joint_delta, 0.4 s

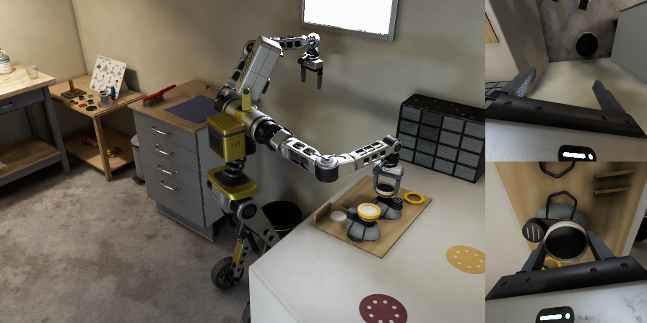R joints 32 86 -24 84 -94 97 150, 363 -560 113, 1 0 -100, -43 90 0, 75. L joints 143 7 -122 65 -35 97 -134, 442 50 373, 0 0 -100, 0 100 0, 110. Torso joints 402. Base. Camera -899 -1607 1160, 43 75 -50, 86 -51 -4

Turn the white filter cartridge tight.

R485489488491494476529490 L495490500485500506498500 T499 B500500500
